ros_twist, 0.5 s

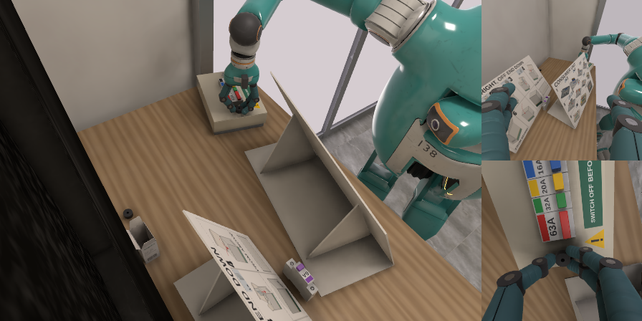R 201 -510 79, 1 0 -100, -70 72 0, 13, tips 0 -16 146, 12 14 147, -12 14 147. L 452 117 413, -9 -91 -40, -100 10 0, 126, tips 0 75 145, 12 -74 147, -12 -74 147. Base. Camera 818 -150 739, -55 -30 -78, -55 83 7

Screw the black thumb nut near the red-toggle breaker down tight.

right_twist: {linear: {x: -0.006, y: 0.000, z: 0.000}, angular: {x: 0.02, y: 0.00, z: -2.20}}
right_gripper: {position: 0.000}
right_thumb: {thumb_x: 0.000, thumb_y: 0.031, thumb_z: -0.017}
right_index: {index_x: 0.000, index_y: -0.023, index_z: -0.011}
right_middle: {middle_x: 0.000, middle_y: -0.025, middle_z: -0.010}
left_twist: {linear: {x: 0.000, y: 0.000, z: 0.000}, angular: {x: 0.00, y: 0.00, z: 0.00}}
left_gripper: {position: 0.126}
left_thumb: {thumb_x: 0.000, thumb_y: 0.000, thumb_z: 0.000}
left_index: {index_x: 0.000, index_y: 0.000, index_z: 0.000}
left_middle: {middle_x: 0.000, middle_y: 0.000, middle_z: 0.000}
cmd_vel: {linear: {x: 0.000, y: 0.000}, angular: {z: 0.000}}
